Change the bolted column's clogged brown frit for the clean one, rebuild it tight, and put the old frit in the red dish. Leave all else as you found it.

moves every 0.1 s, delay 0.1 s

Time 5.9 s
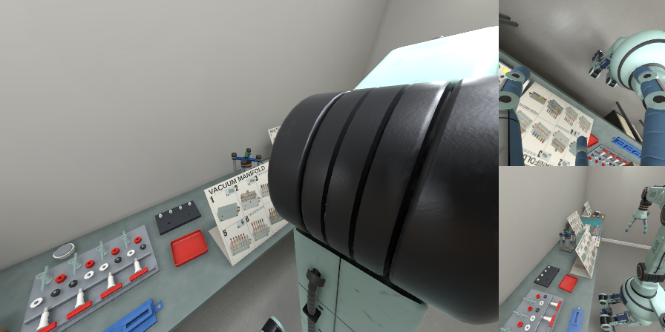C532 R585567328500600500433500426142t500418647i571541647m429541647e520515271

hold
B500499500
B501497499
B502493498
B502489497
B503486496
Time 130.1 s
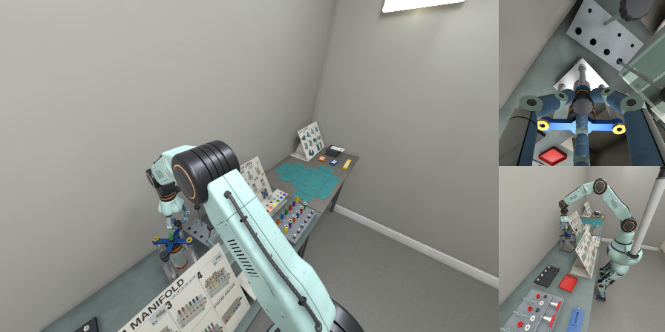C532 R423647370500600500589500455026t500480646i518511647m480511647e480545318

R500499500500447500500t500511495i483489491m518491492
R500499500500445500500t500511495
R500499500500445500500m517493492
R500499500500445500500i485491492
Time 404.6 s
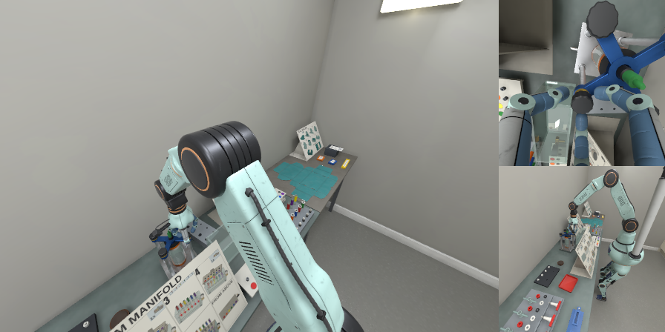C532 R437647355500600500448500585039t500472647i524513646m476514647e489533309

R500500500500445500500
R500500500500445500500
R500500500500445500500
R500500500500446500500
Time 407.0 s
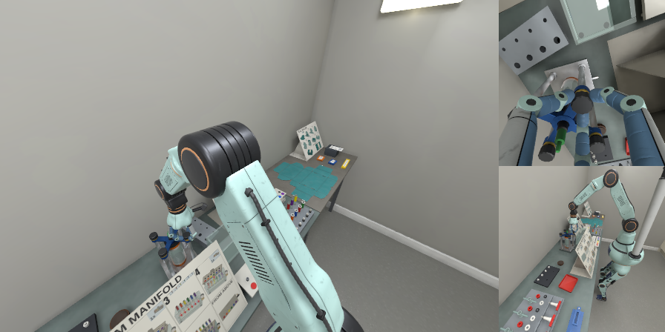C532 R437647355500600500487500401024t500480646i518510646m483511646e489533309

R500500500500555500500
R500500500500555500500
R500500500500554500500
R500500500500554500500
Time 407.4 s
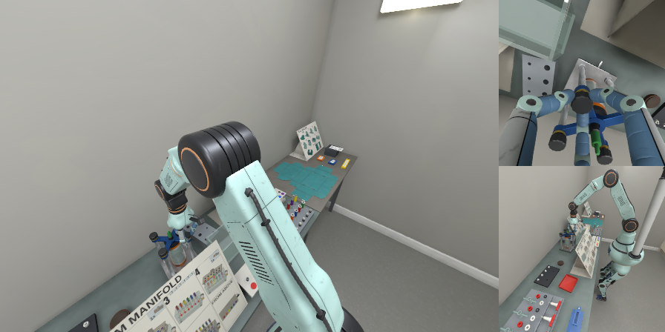C532 R437647355500600500418500443023t500481646i518510646m483511646e489533309

R500500500500555500500
R500500500500555500500
R500500500500555500500
R500500500500554500500i484493492m515487491
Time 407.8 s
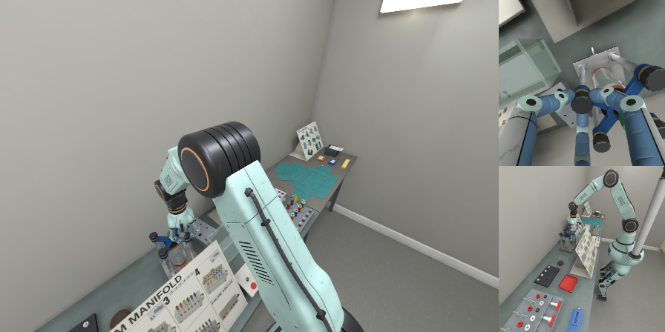C532 R437647355500600500402500522023t500481646i518510646m483511646e489533309

R500500501500555500500
R500500501500555500500
R500500500500555500500
R500500500500555500500
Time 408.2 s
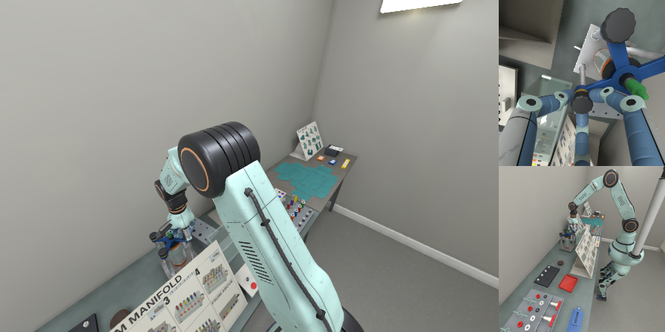C532 R437647356500600500450500587023t500480646i517510646m483510646e489533309

R500500501500555500500
R500500501500554500500
R500500500501554500500
R500500500501555500500
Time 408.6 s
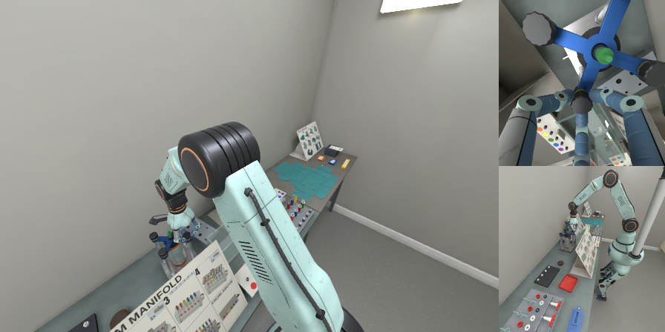C532 R437647356500600500540500592023t500480646i517510646m483510646e489533309

R500500500500555500500
R500500501500555500500
R500500501500554500500
R500500500500554500500
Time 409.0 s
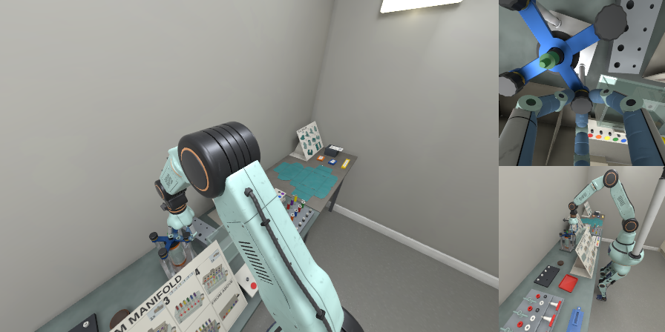C532 R437647356500600500591500542023t500480646i517510646m483510646e489533309

R500500500500555500500
R500500500500552500500t500510496i488494495m512491494
R500500500500534500500t500503498i496498498m504497498
Rt500499500i501500500m499500500
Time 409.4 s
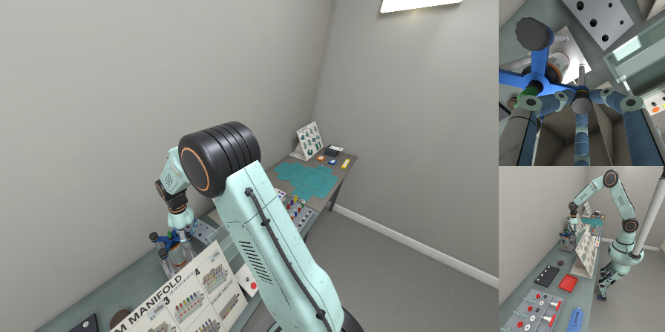C532 R437647356500600500593500463023t500480646i517510646m483510647e489533309

R500500500500482500500t500497500i503502500m497501500
R499500500501457500500t500495500i504503500m496502500
R500500500501447500500t500493500i506503500m495504500
R500500500500445500500t500495500
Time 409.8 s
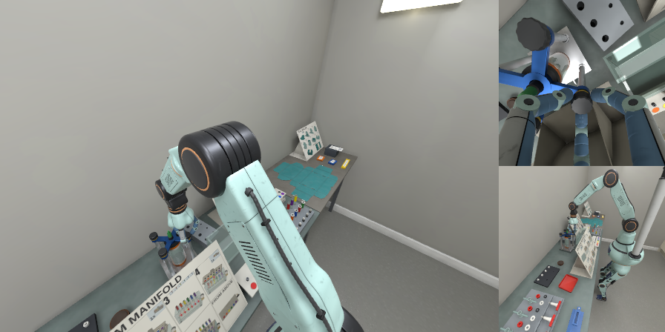C532 R437647356500600500598500482030t500477646i520512646m479511647e489533309

R500500500500444500500i503501500
R500500500500444500500m499500500
R500500500500445500500
R500500500500446500500
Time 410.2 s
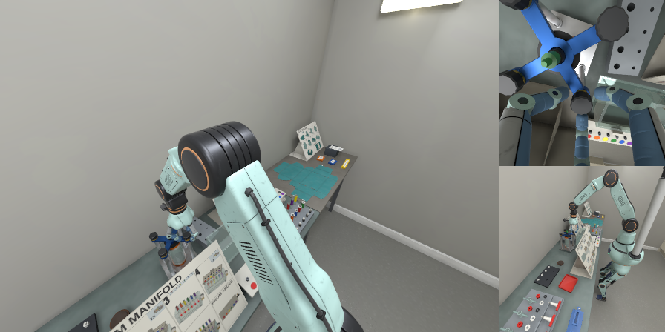C532 R437647356500600500579500562040t500472646i524514646m476514647e489533309

R500500500500445500500
R500500500500444500500
R500500500500444500500
R500500500500445500500
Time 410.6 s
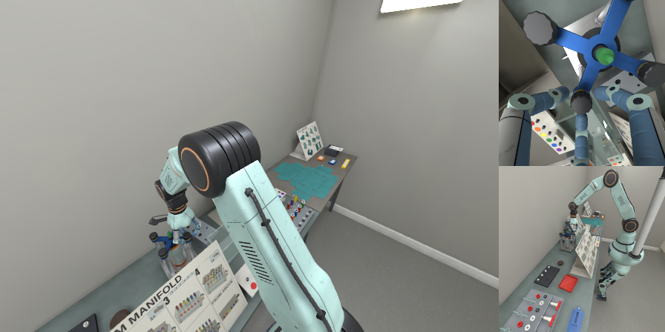C532 R437647356500600500507500600040t500472646i524514646m476514647e489533309

R500500500500445500500
R500500500500445500500
R500500500500445500500
R500500500500445500500
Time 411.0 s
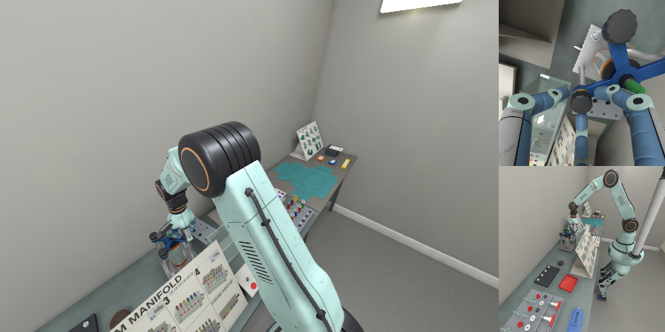C532 R437647355500600500424500565040t500472646i524514646m476514647e489533309

R500500500500444500500
R500500500500444500500
R500500500500445500500
R500500500501445500500
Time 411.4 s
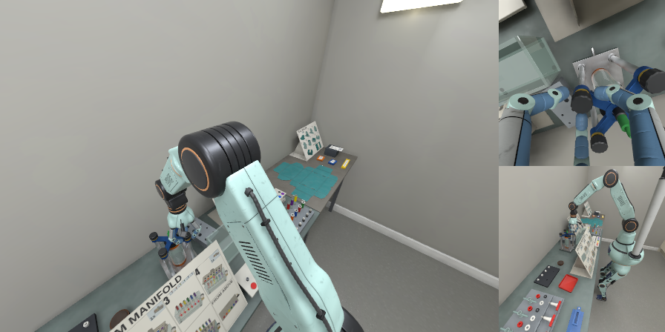C532 R437647355500600500400500497040t500472646i524513646m476514647e489533309

R500500500501444500500
R500500500500445500500
R500500500500446500500
R500500500500445500500
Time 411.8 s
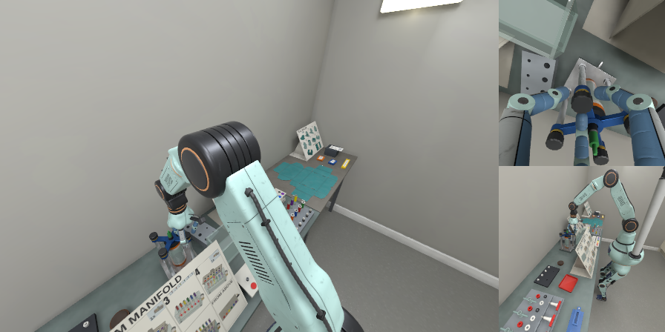C532 R437647356500600500435500424040t500472646i524514646m476514647e489533309

R500500500500445500500
R500500500500445500500t500505500i497498500m505497499
R500500500500445500500
R500500500500448500500i497498501m505497500
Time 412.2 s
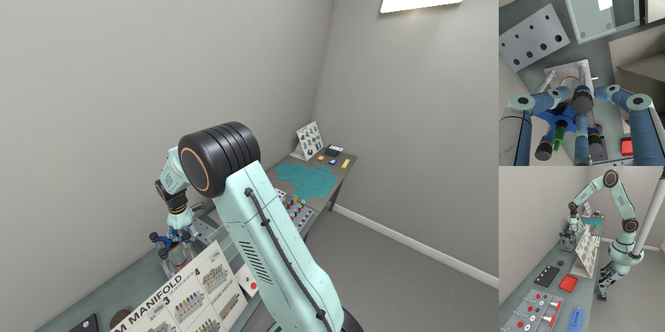C532 R437647356500600500513500401038t500473646i524513646m476513647e489533309

R500500500500468500500t500505500i497498500m504498500
Rt500505500i496498500m504498500
R500500500500498500500i495498500m505498500
Rt500499500i496498500m500501500
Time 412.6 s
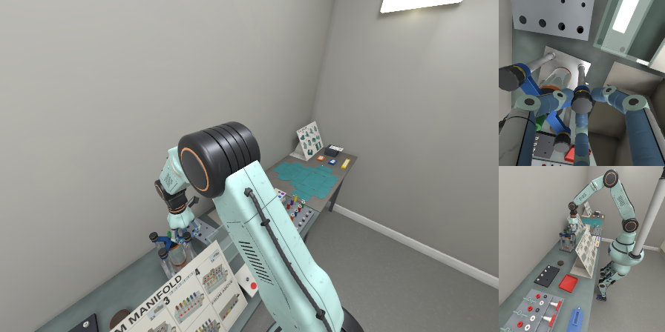C532 R437647356500600500559500419028t500479647i520511646m481511647e489533309

Rt500503499i497498499m504498498
R500500500500504500500t500509496i491495495m511494494
R500500500500523500500t500511495i489494494m513493493
R500500500501544500500t500510496m512493494
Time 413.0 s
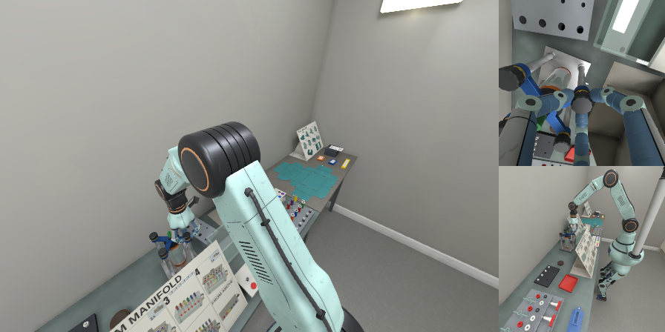C532 R437647356500600500557500418025t500480647i518510647m482510647e489533309

R500500500501553500500
R500500500500555500500t500510496i488494494m512491494
R500500500500555500500t500511495i486493493m514490493
R500500500500555500500t500513494i484492492m515489492
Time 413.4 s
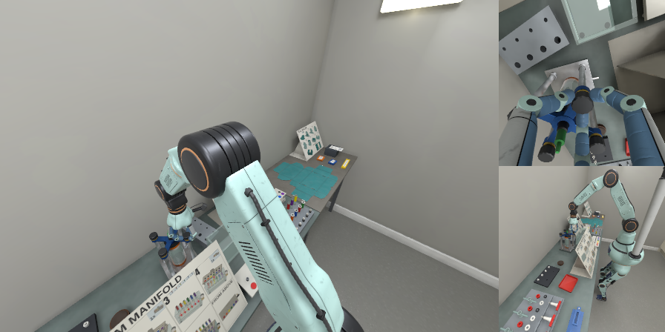C532 R437647356500600500487500401024t500481646i518510646m483511646e489533309

R500500500500555500500
R500500500500555500500i484493492
R500500500500554500500
R500500500500555500500
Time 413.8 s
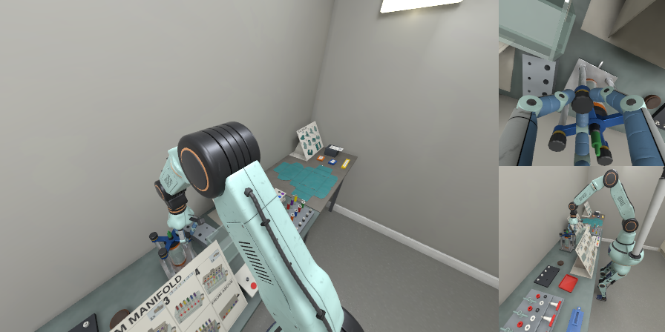C532 R437647356500600500418500442024t500481646i518509646m483510646e489533309

R499500500500555500500
R499500500500554500500
R499500500500554501500
R499500500500555501500
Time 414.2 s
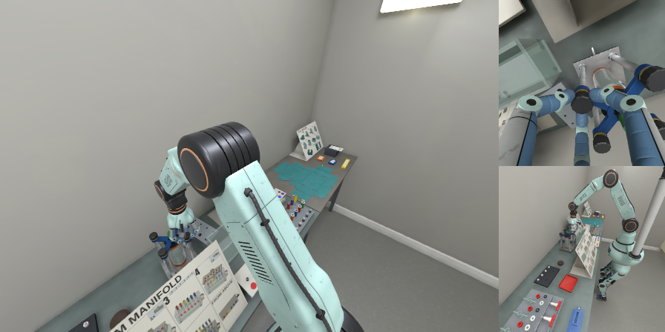C532 R437647355501600500402501522023t500481646i518509646m483510646e489533309

R499500501500555500500
R499500501500555500500
R499500501500555500500
R500500501500555500500
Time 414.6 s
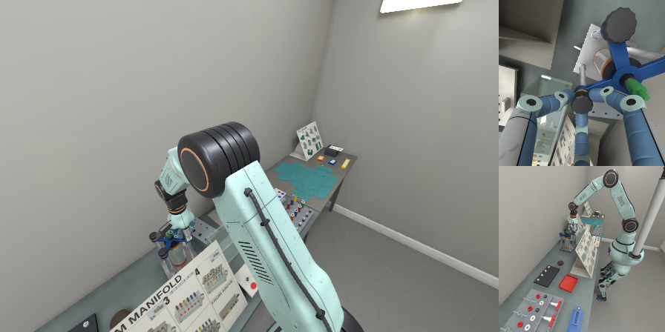C532 R437647356500600500450500586023t500481646i518509646m483510646e489533309

R499500501500555500500
R499500501500555500500i484494492m514489492
R500500501501555500500
R500500501501555500500
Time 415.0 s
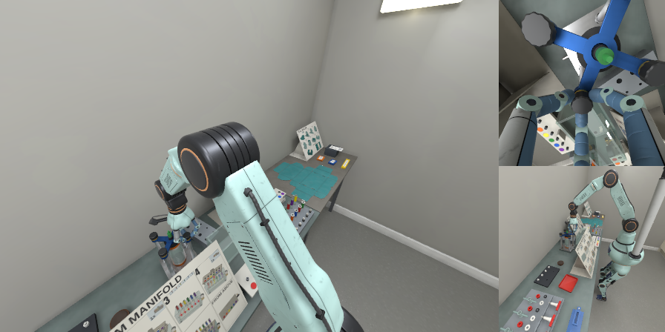C532 R437647355500600500540500592023t500481646i517509646m482509646e489533309

R500500500500555500500
R500500501500555500500
R500500501500555500500
R500500500501555500500
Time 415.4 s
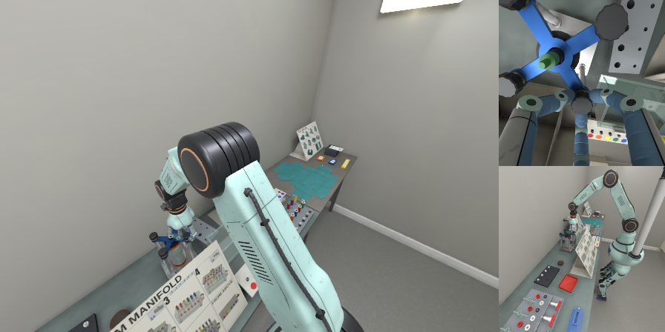C532 R437648355500600500591500542023t500481646i517510646m482509646e489533309

R500500500501555500500
R500500500500551500500t500510496i489494495m512492494
R500500500500535500500t500503499i496498499m504497499
R500500500500513500500t500499500i501501500m499500500
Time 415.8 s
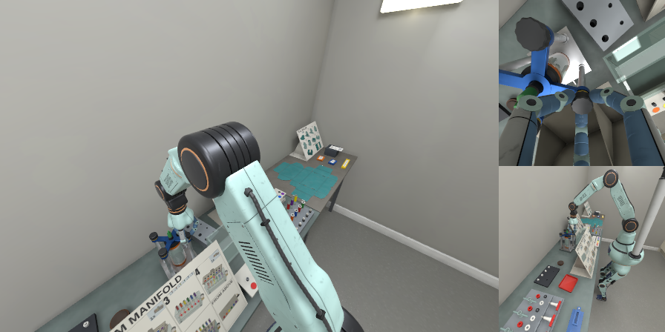C532 R437648356500600500593500463024t500481646i517510646m482509646e489533309

R500500500500482500500t500497500i502502500m497501500
R500500500500457500500t500495500i504503500m495502500
R500500500500446500500t500493500i506503500m495504500
R500500500500444500500i504502500
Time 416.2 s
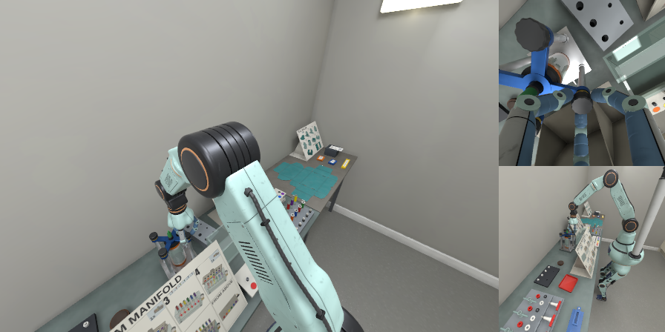C532 R437647356500600500598500481030t500477647i520512646m479511647e489533309

R500500500500445500500t500497500m498502500
R500500500500445500500m500501500
R500500500500445500500
R500500500500445500500
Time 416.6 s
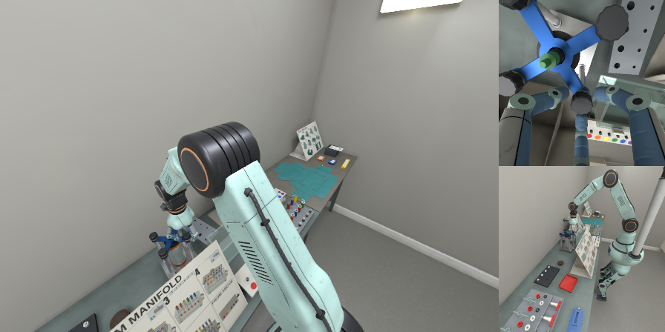C532 R437647356500600500579500561039t500472647i523514646m476514647e489533309

R500500500500445500500
R500500500500445500500
R500500500500445500500
R500500500500445500500
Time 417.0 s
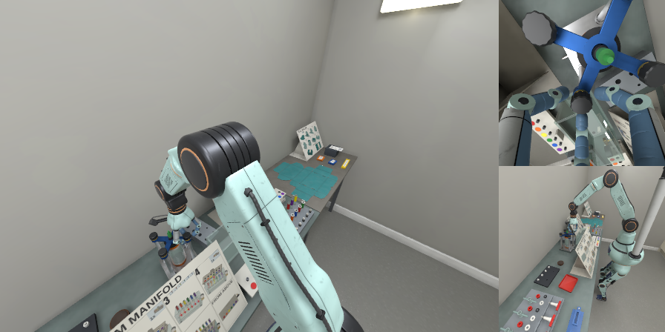C532 R437647356500600500508500600039t500472647i523514646m476514647e489533309

R500500500500445500500
R500500500500445500500
R500500500500444500500
R500500500500445500500
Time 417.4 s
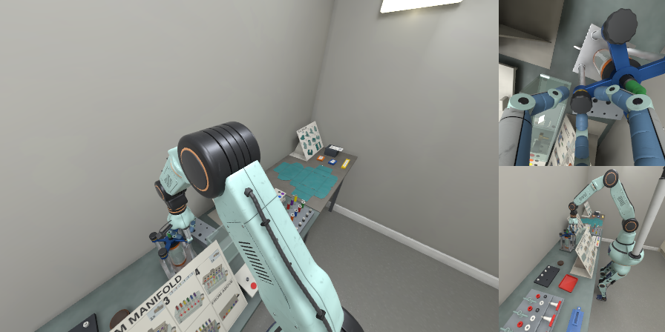C532 R437647355500600500431500573039t500472647i523514646m476514647e489533309

R500500500500445500500
R500500500500444500500
R500500500500444499500
R500500500500445499500
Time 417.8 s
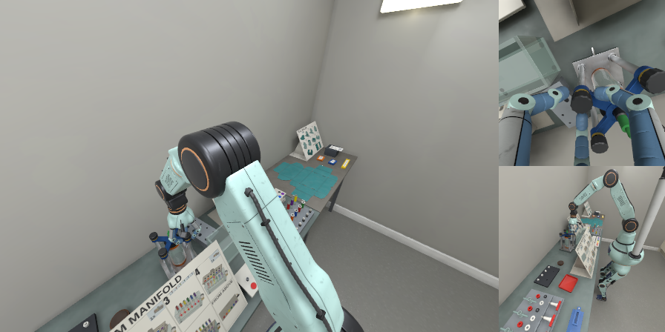C532 R437647355499600500400499497039t500472647i523514646m476514647e489533309

R500500500500445500500
R500500500500446500500
R500500500500445500500
R500500500500444500500
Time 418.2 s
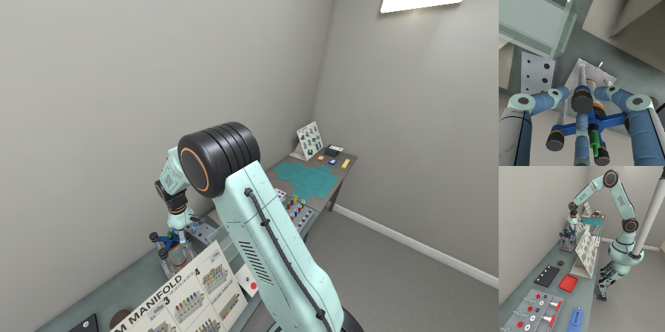C532 R437647356500600500434500425039t500472647i523514646m476514647e489533309

R500500500500445500500
R500500500500445500500t500505500i496498500m505497500
R500500500500445500500
R500500500500449500500t500505500
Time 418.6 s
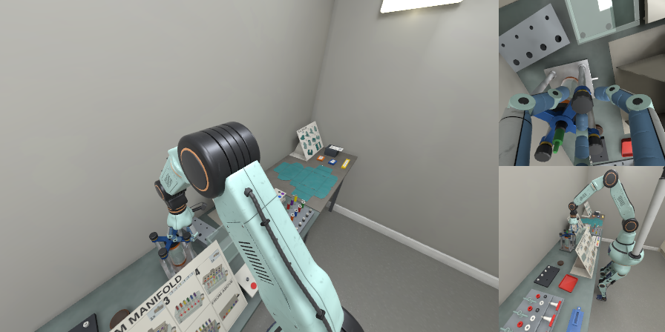C532 R437647356500600500513500401038t500473647i523514646m477514647e489533309

R500500500500467500500t500505500i496497500m505497500
Rt500505500m505497500
Rt500505500i496497500m502499500
Rt500503499i497498499m504498498
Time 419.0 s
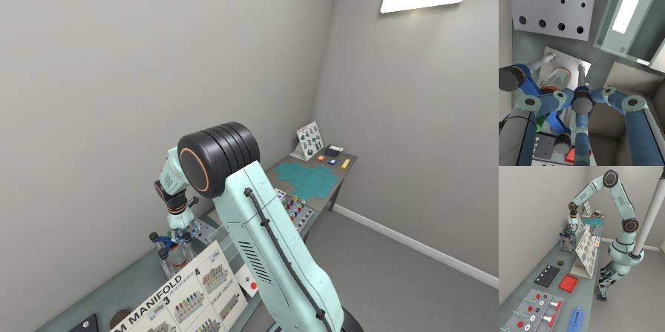C532 R437647356500600500558500419027t500479647i519511647m481511647e489533309

R500500500500504500500t500508496i490494495m511494494
R500500500500522500500t500513493i484490491m518490490
R500500500500541500500t500512494i485492492m516490491
R500500500500550500500
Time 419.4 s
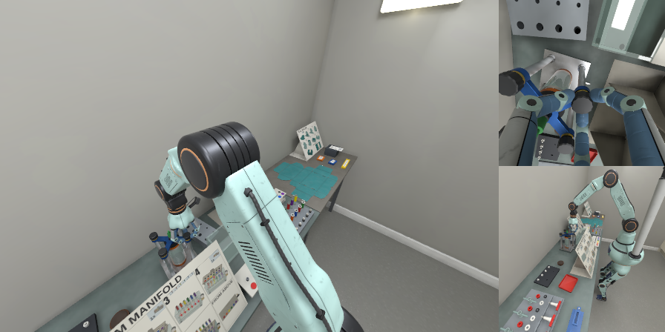C532 R437647355500600500546500411024t500481646i518510646m483511646e489533309

R500500500500553500500i484492491m515489491
R500499500500553500500t500514493i482491490m517488490
R500499500500553500500t500515492i480490488m519487488
R500500500500552500500t500516492i479490488m520487488
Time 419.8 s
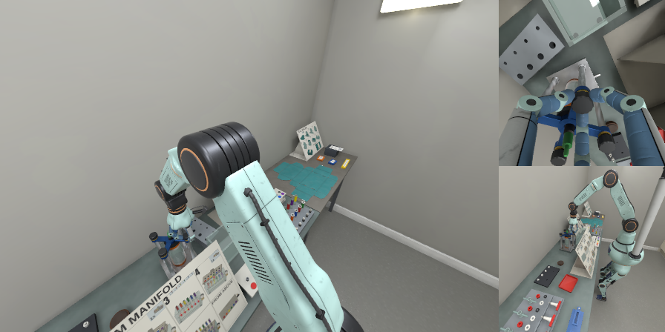C532 R437648355500600500470500405023t500481646i518510646m483510646e489533309

R500499500500553500500
R500499500500552500500
R499499500500552500500
R499499500500552500500
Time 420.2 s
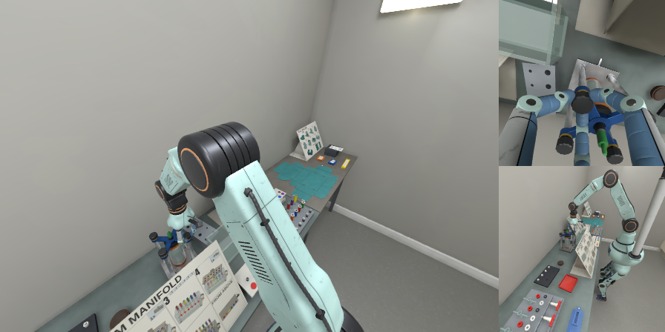C532 R437648356500600500411500454023t500481646i518510646m483510646e489533309

R499499500500553500500
R499499500500552500500
R499499500500552500500
R499499500500553500500
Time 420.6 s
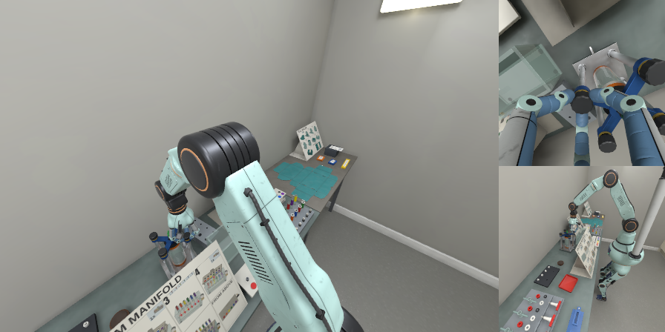C532 R437648355500600500405500531023t500481646i518509646m483510646e489533309

R499499500500553500500
R499499500500552500500
R499499500500552500500
R499499500500552500500i479491489m520487488
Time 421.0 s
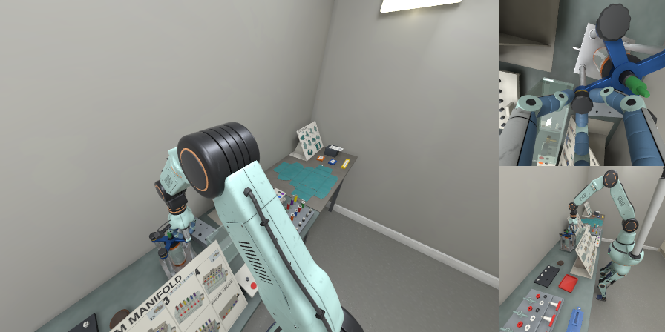C532 R437648355500600500456501590023t500481646i518510646m483510646e489533309

R499499500501552500500
R499499500501553500500
R499499500500549501500
R499499501500531501500i478492488m519485488
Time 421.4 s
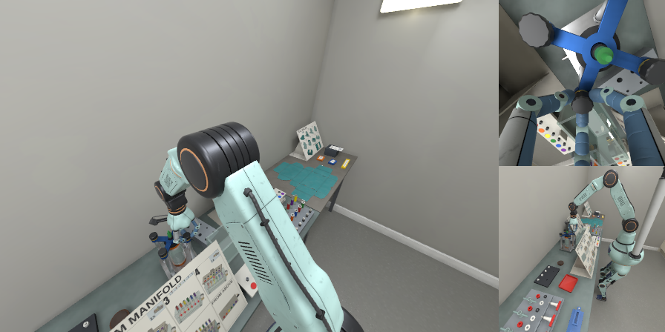C532 R437648355500600500532500595023t500481646i518509646m484511646e489533309

R499499501500512500500
Ri476495488m517482488
hold
Rt500512495i481497492m513486492
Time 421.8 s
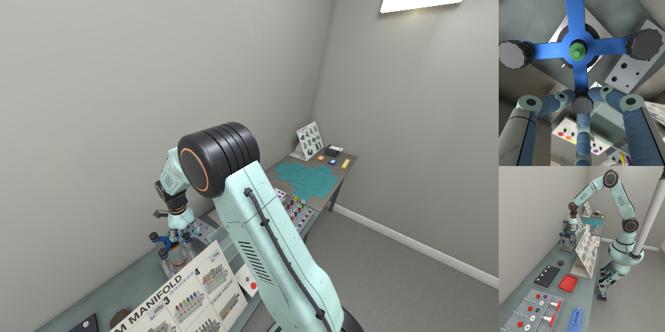C532 R437648355500600500557500582023t500481646i519507646m485512646e489533309

Rt500504499i493499498m505495498
Rt500499500i501500500m499501500
Rt500497500i503501500m498502500
Rt500495499i504503499m496502499
Rt500494499i505505500m494502499
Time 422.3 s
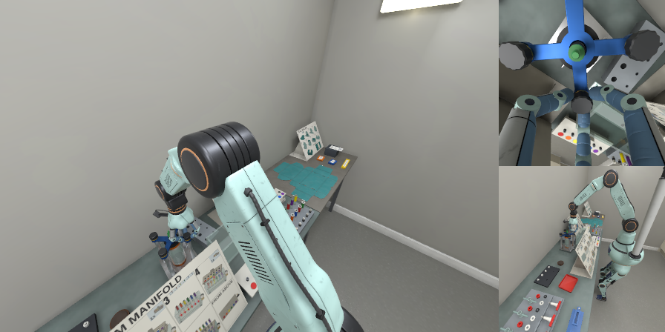C532 R437648355500600500557500582028t500478646i521508646m482514647e489533309

Rt500495500i503504501m493501500
Ri501503501m495500501
hold
Ri500501500m500499500
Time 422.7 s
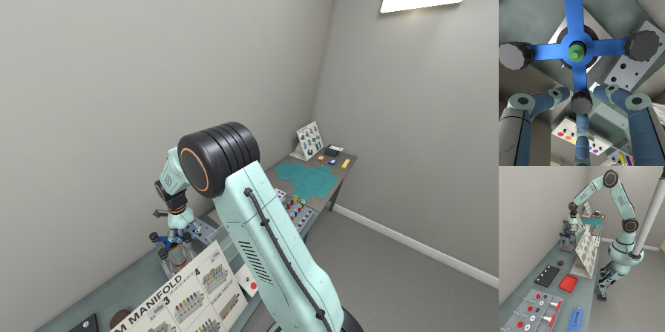C532 R437648355500600500557500582039t500473646i524513647m476515647e489533309

Ri500501500
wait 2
R500494500
R500486500
R500478500
R497474498500498500500t500494500i506503500m494503500
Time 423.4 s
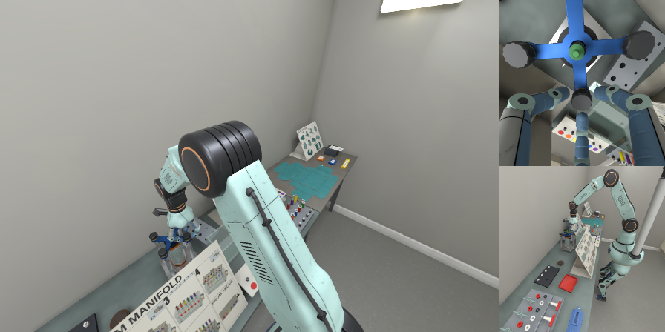C532 R437645355500600500557500582039t500473646i524514647m476514647e490532308

R488475488500488500500t500484500i513508500m487507500
R477480478500477500500m487507500
R469489471500468500500
R465496467500462500500t500497500
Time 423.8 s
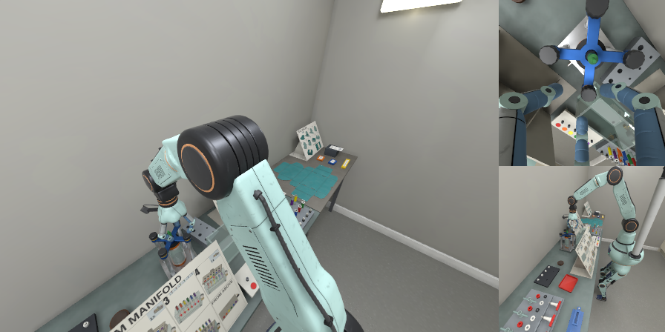C532 R430634349500600500536500593065t500458646i535520647m465520647e490529302

R464500465500460500500i502501500
R464502465500459500500
R465506466499460500500
R466513467499459500500
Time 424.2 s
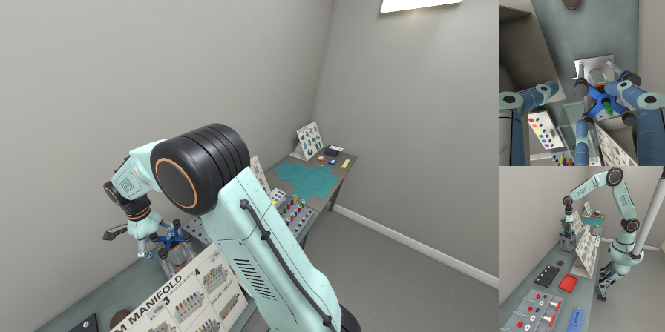C532 R417634336500600501483499599070t500457646i537521647m463522647e484531299

R469524470500459500500
R473532474500459501500
R477537477499460501500
R478539478499459500500
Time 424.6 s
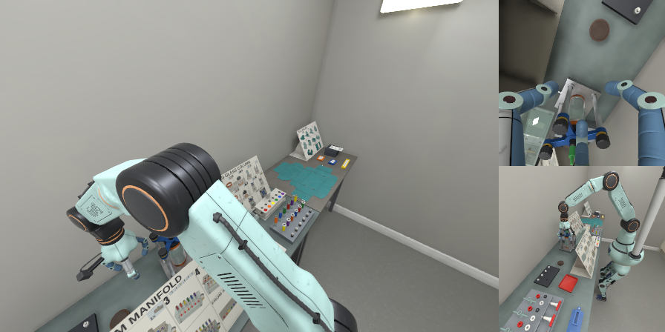C532 R402645321500600500424500565070t500457646i537522647m463522647e471540295

R478539479500460500500
R478540479500460501500
R478540479500459501500
R479539479500459501500
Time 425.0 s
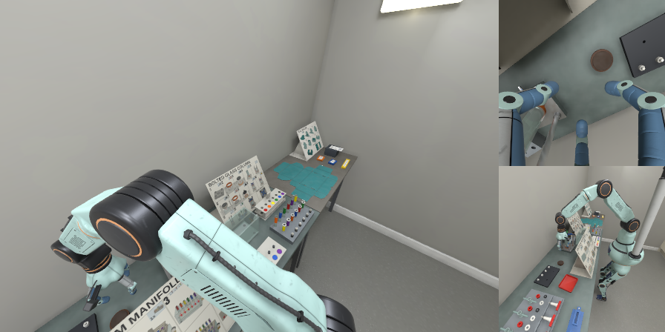C532 R393660313501600500401501517070t500457646i537522647m463522647e462549294

R482537482499459501500
R485534485499459500500
R491527491500459500500
R496520496500462501500
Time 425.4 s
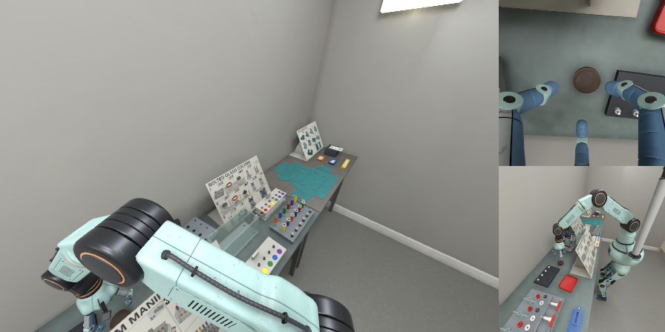C532 R385677305501600500411501455070t500457646i537522647m463522647e453562291

R499511499500477501500
hold
hold
R500499500500500500500
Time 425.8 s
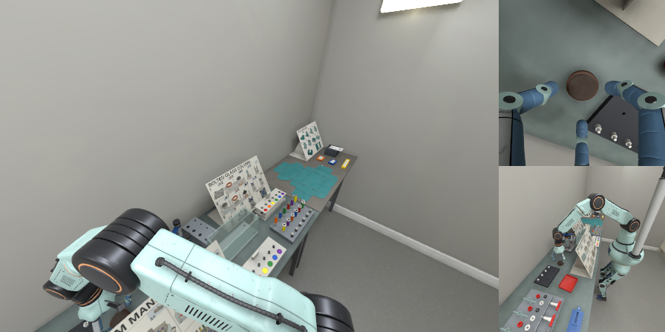C532 R384683304500600500432500426070t500457646i537522647m463522647e450566291

hold
R500501500
R500508500
R500515500
R500519500
